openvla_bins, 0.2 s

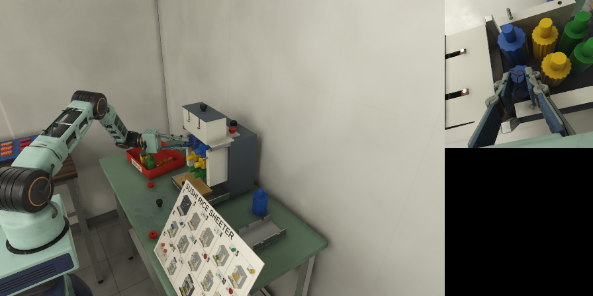R -166 -23 1283, 99 5 -10, 0 88 48, 23. Base. Camera 841, 0 -88 -48

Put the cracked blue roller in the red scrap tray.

121 130 124 128 128 128 0 128 128 128
